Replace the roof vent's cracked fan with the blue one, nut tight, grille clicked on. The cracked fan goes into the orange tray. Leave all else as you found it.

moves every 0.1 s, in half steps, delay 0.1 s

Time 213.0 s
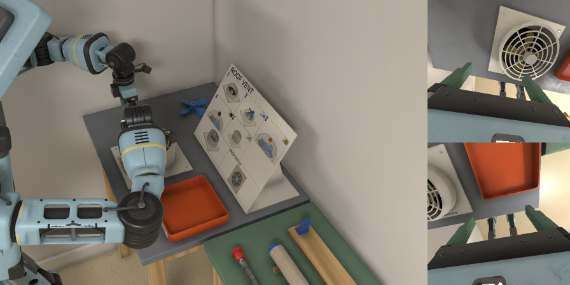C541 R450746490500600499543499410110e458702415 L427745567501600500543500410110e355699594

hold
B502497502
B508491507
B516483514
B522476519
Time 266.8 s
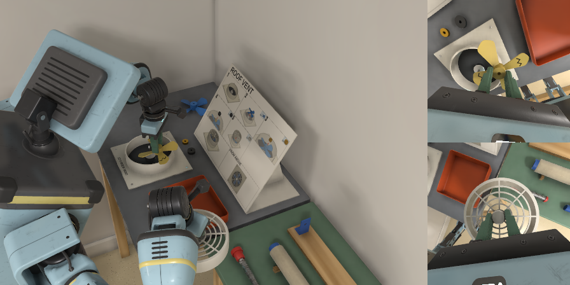C541 R487740437521590538587500451027e471719345 L452755534499600500476500403026e398714582

L555502407
L556502406
L553508408
L548516412
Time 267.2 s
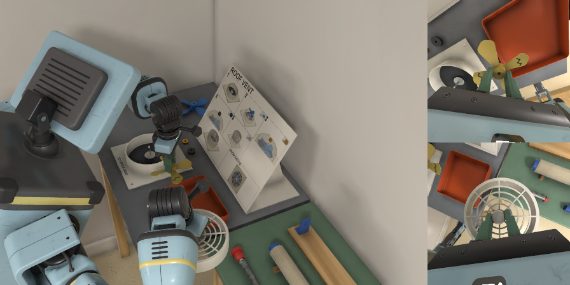C541 R487739437521590538587500451027e471719345 L464756514499600500476500403026e414712567

L544526423
L528538451
L513544480
L502530496
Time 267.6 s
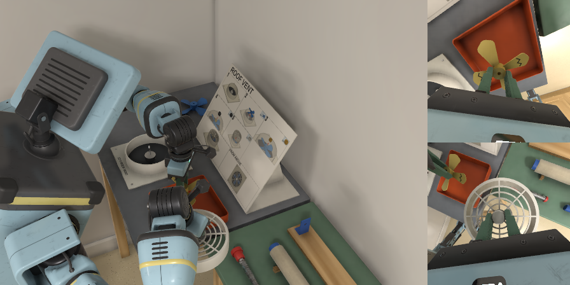C541 R487739437521590538587500451027e471719345 L475761495499600500476500403026e424714552

L500510500
hold
hold
L498522501
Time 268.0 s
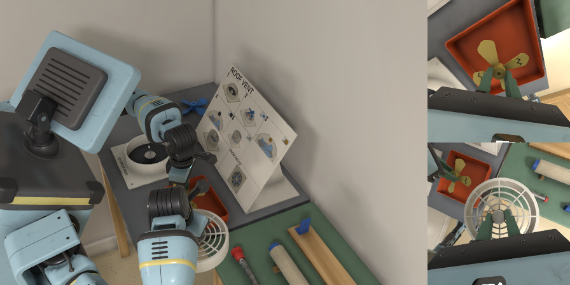C541 R487739437521590538587500451027e471719345 L475765494500600500476500403026e425717552

L498542501
L501546502
L500542500
L500534500
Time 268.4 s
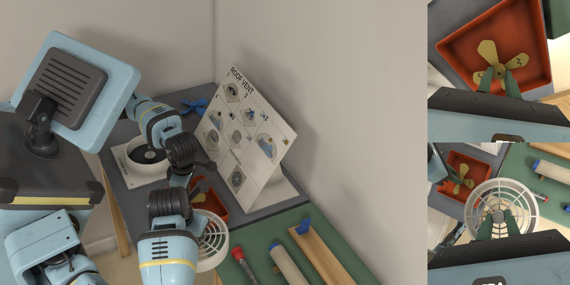C541 R487739437521590538587500451027e471719345 L475772494500600500476500403026e425720552

L500522500
L500512500
hold
hold
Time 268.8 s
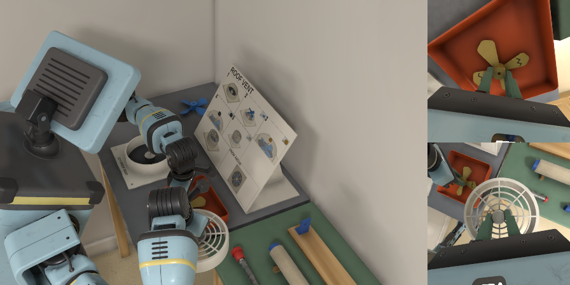C541 R486739437521590538587500451027e471719345 L475778494500600500476500403026e425723552

L500502500502500499513
hold
hold
hold
L500488500
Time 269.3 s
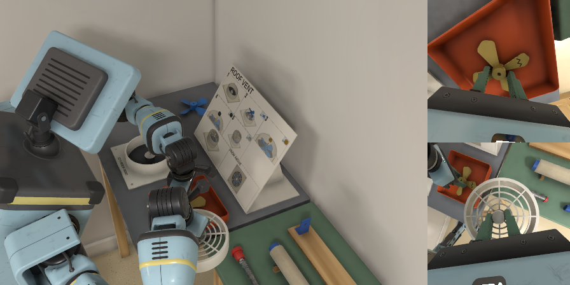C541 R487739437521590538587500451027e471719345 L475778494500600500476500403039e425723552

L500470500
L500446503500492500500e497464502
L502420509502478496500
L503416533505468494500
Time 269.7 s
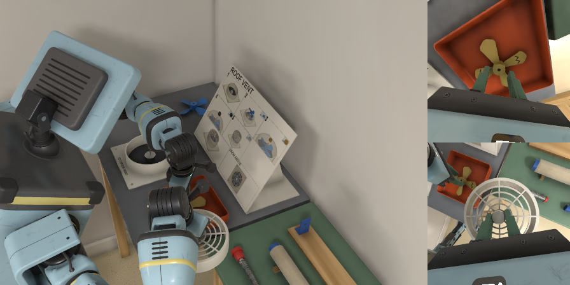C541 R487739437521590538587500451027e471719345 L475773494500600500476500403039e425719552

L502434564507462492500
L501462590505462494503
L502486604505464494500
L502498610505466494500
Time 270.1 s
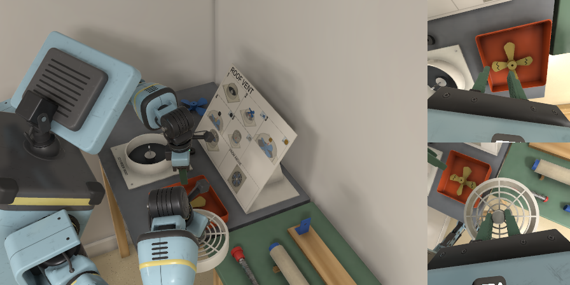C541 R487739437521590538587500451027e471720345 L476757507505600505505504400042e419711559

L502500610505468494500
L502502607504468495500
L502502607504468495500
L502502610505468494500
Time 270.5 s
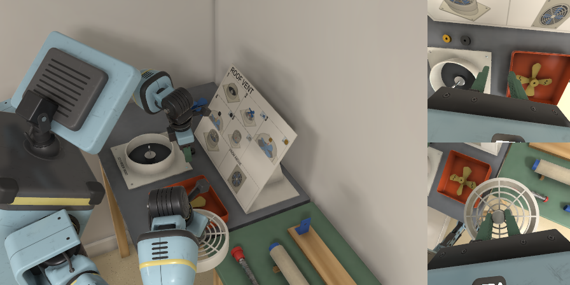C541 R487739437521590538587500451027e471720345 L476757531508599510530507405042e410711571

L502500610505470494500
L500500608505468494503e465498530
L502502607505468494500e468496524
L502500607505468494500
